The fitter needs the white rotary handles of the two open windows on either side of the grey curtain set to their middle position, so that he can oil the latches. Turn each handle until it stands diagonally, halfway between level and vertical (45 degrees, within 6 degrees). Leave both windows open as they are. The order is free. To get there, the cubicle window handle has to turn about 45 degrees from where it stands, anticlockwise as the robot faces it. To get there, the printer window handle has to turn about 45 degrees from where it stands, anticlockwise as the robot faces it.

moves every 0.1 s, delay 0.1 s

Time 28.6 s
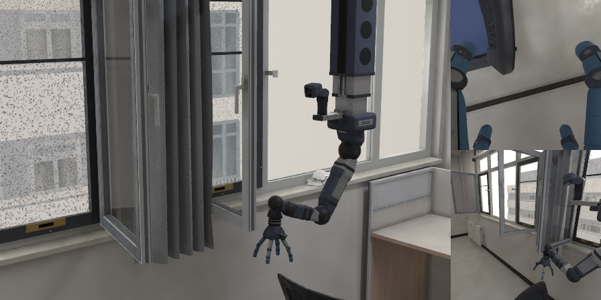C511 R551768995495600492406498533150t500414647i586500647m500586647r414500647e610728999

hold
B501501499
B502505496
B504511491
B507517487
B509522483
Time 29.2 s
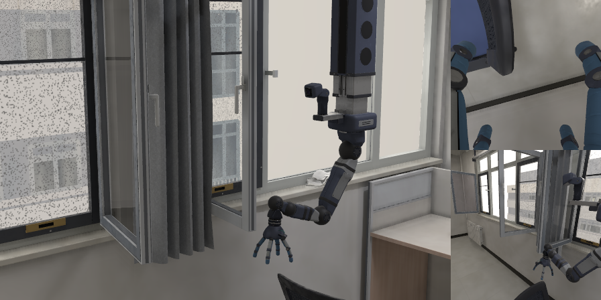C511 R551768994495600492406498535150t500414647i586500647m500586647r414500647e611728999

B511527479
B514531475
B516536471
B518541467
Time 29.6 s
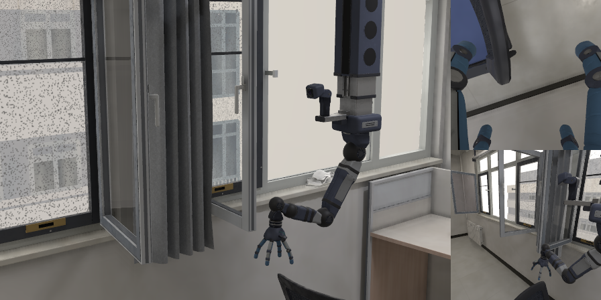C511 R552768988495600492408498540150t500414647i586500647m500586647r414500647e613728999

B520545463
B522549460
B524552458
B525556455
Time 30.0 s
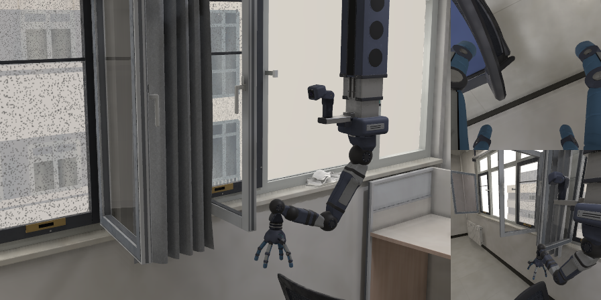C511 R551768979494600492413498550150t500414647i586500647m500586647r414500647e615728999

B527559452
B528561450
B529563449
B530565447
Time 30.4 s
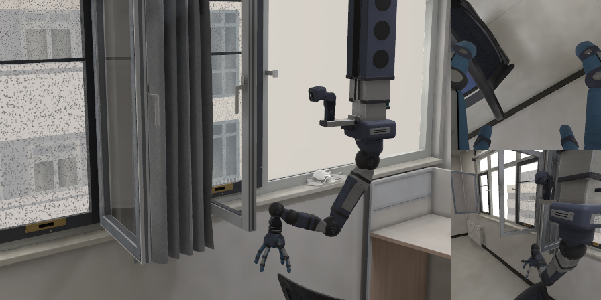C511 R548768966493600493421498561150t500414647i586500647m500586647r414500647e615728980

B531567446
B532568445
B532568444
B532568444
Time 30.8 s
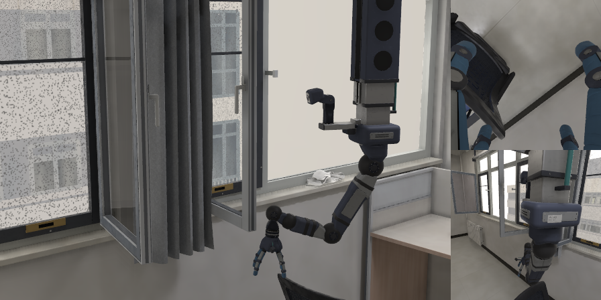C511 R544768952492600495432498573150t500414647i586500647m500586647r414500647e612728955

B531568445
B531567445
B531566446
B530565447
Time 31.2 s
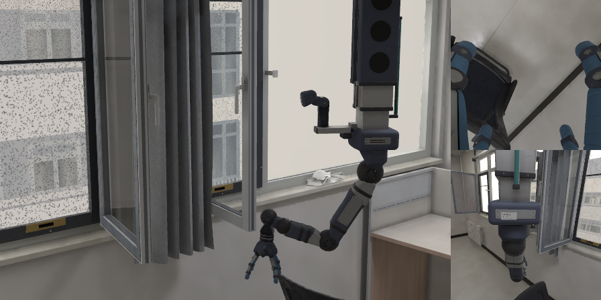C511 R537768939491600496445498583150t500414647i586500647m500586647r414500647e604728931

B529563449
B528561451
B527558453
B525555455
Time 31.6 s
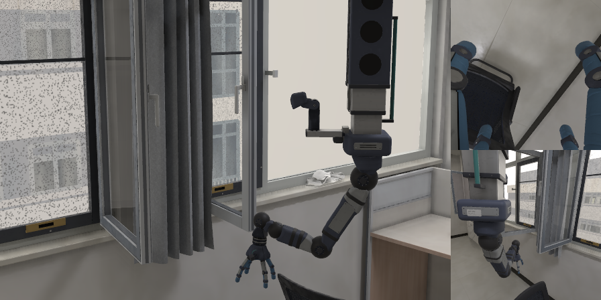C511 R528768928491600497458498591150t500414647i586500647m500586647r414500647e593728910

B523552458
B521548461
B520544464
B518540467
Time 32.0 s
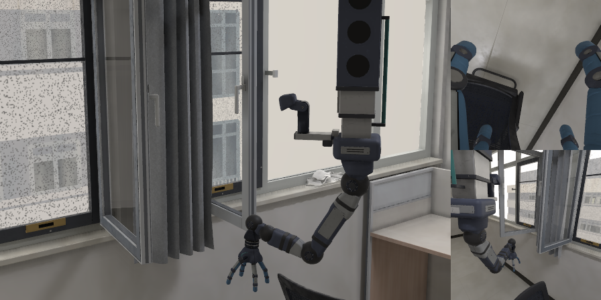C511 R520768920490600499470498595150t500414647i586500647m500586647r414500647e582728894

B515536471
B513531476
B511526480
B509520483
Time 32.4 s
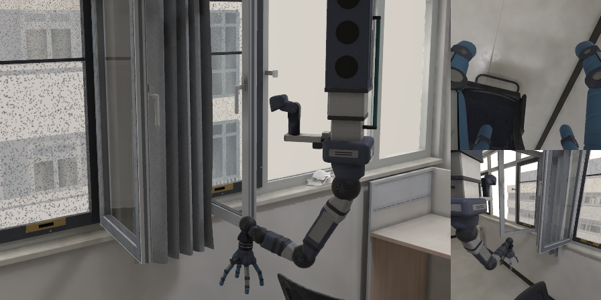C511 R513768915490600500479498598150t500414647i586500647m500586647r414500647e573728883

B506515487
B504510492
hold
hold
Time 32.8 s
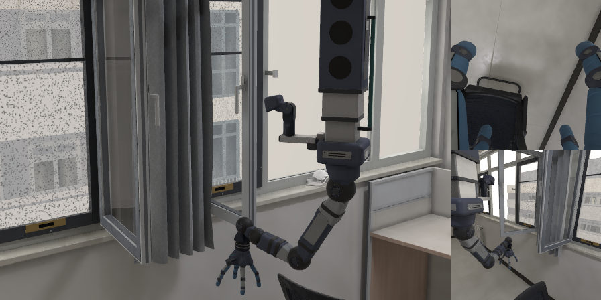C511 R510768913490600500483498598150t500414647i586500647m500586647r414500647e569728879

hold
hold
hold
R493493501501500503500t500503500i498500500m500498500r502500500
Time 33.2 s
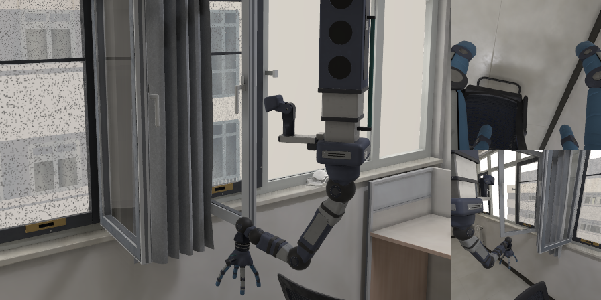C511 R510768914490600500483498598150t500414647i586500647m500586647r414500647e569728879

R484484501503499507500t500506500i494500500m500494500r506500500
R475477501504499510500t500509500i491500500m500491500r509500500
R469474501504499513500t500510500i490500500m500490500r510500500
R461471500505499515500t500509500i490500500m500490500r510500500
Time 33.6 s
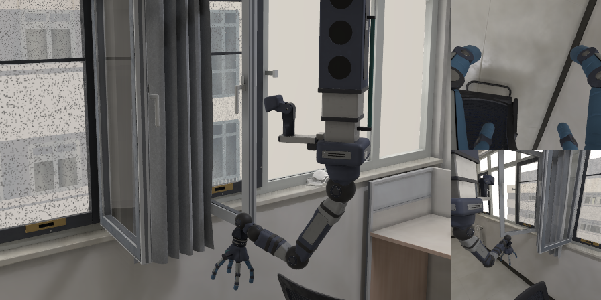C511 R502761914479598504482492598140t500422647i578500647m500578647r422500647e567728879

R456469499506499517500t500507500i489500500m500489500r511500500
R454469498506500517500t500505500i489500500m500489500r511500500
R454469498506500517500t500505500i489500500m500489500r511500500
R455469497507501517500t500506500i489500500m500489500r511500500
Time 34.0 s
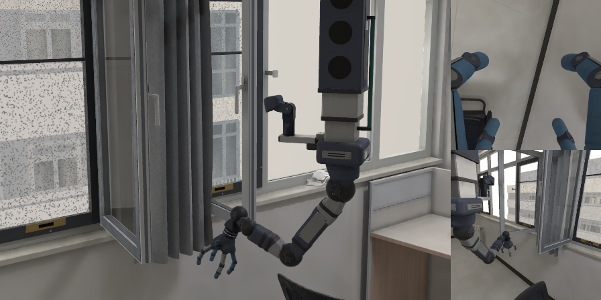C511 R483748913457589511485481597118t500431647i565500647m500565647r435500647e561724878

R457470497507502516500t500507500i489500500m500489500r511500500
R466474497507502513500t500508500i489500500m500489500r511500500
R475479497506502510500t500509500i489500500m500489500r511500500
R481484498505502508500t500509500i488500500m500488500r512500500
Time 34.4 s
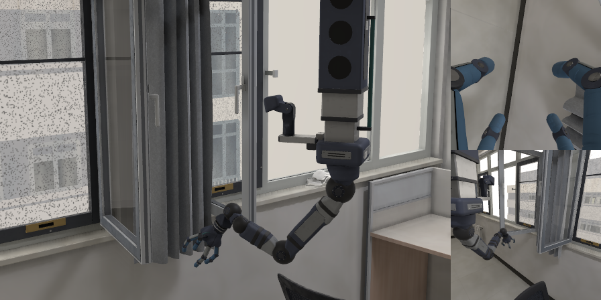C511 R466736912440577520492469595096t500440647i552500647m500552647r448500647e554721874

R479482497505502509500t500509500i488500500m500488500r512500500e490494491
R475474495508503510500t500508500i488500500m500488500r512500500
R471466493511505512500t500509500i488500500m500488500r512500500
R471461492513506513500t500510499i488500499m500488499r512500499
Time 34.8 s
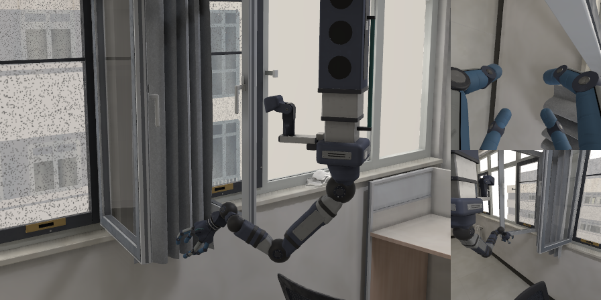C511 R456725911430566529501460592072t500451647i539500647m500539647r461500647e549718870

R475458491514506513500t500511499i488500499m500488499r512500499
R479455488514507513500t500511500i488500500m500488500r512500500
R484452485514507512500t500511500i488500500m500488500r512500500
R490450482514507511500t500511500i488500500m500488500r512500500
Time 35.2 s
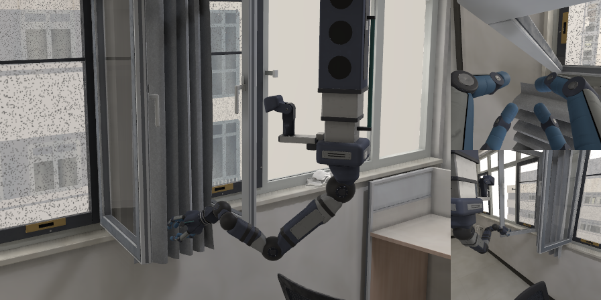C511 R446707907423544547518445582045t500464647i525500647m500525647r475500647e542713861

R493449481514506511500t500511500i494500500m500494500r506500500
R497449480513506511500t500511500i494500500m500494500r506500500
R500448480513505510500t500511500
R502448479512504510500t500505500i496500499m500496499r504500499
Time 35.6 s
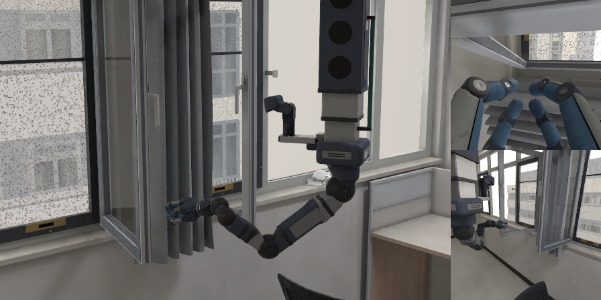C511 R443684899423521560534435568022t500478647i516500647m500516647r484500647e538707851

R504448480510504510500t500509496i485500492m500485492r515500492
R506449480509503510500t500502500i499500500m500499500r501500500
R507449480509502510500t500502501i501500501m500501501r499500501
R509449480509502510500t500505498i492501496m500492496r508501496
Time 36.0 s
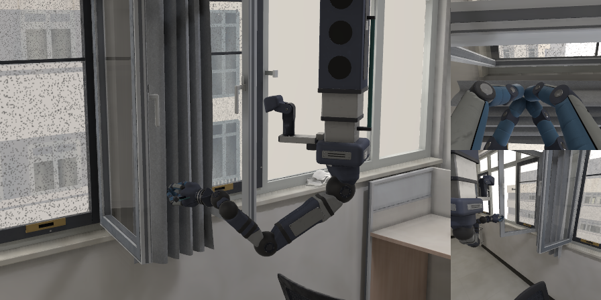C511 R446661890424501565547432556009t500485645i510499645m500510645r490499645e535702843

R509448481508501509500t500501501i503500501m500503501r497500501
R510448482508500509500t500500501i504500501r496500501
R510448483508500509500
R511448484508500509500
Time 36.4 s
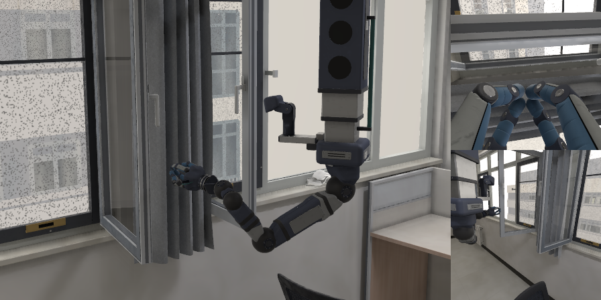C511 R450639883426483565557433548010t500486647i512500646m500513646r488500646e533696836

R510447484507499508500
R509452487507498507500
R507458488507498505500
R506466491506498504500
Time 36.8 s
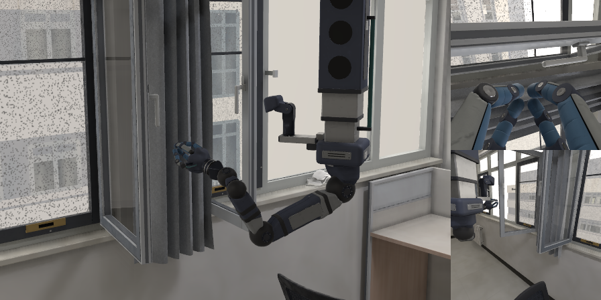C511 R454617876427469561563435542012t500486647i514500646m500514647r486500646e530688832

R504474493505498503500
R502485497
hold
R500499500
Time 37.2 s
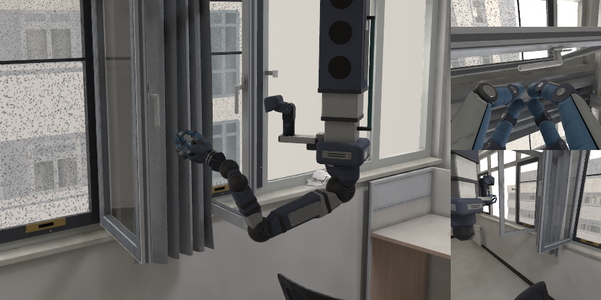C511 R456607874427463558564435539012t500486647i514500646m500514647r486500646e529684831

hold
hold
R494495504
R486488509500501500500
R478481515
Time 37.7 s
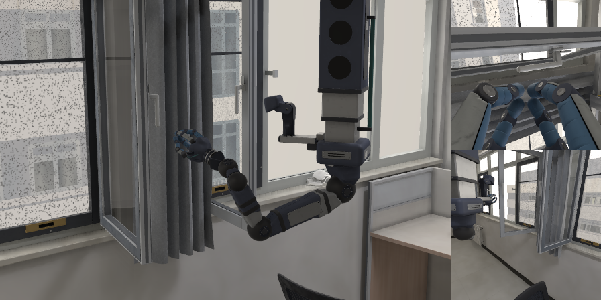C511 R454606875427463558565435539012t500486647i514500646m500514647r486500646e528683831

R474480518501501500500
R475482521501501500500
R479487520500501500500
R484491518500501500500
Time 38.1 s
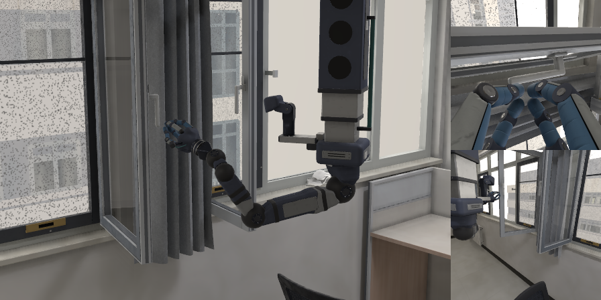C511 R444598883429462559566434537012t500486647i514500646m500514647r486500646e523673838

R488494516
R491496514
R492498512
R493498512502501498500
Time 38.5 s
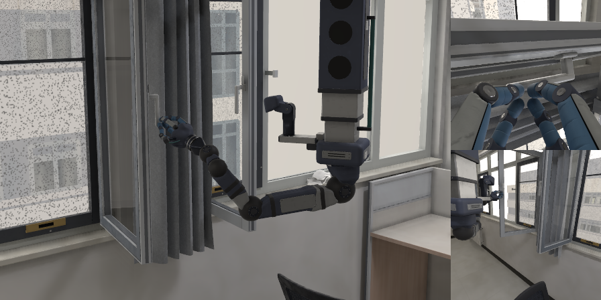C511 R438596889429462560566434537012t500486647i514500646m500514647r486500646e521668844

R493498514504502496500
R493497516505503496500
R492497516506503496500
R492495516506503495500
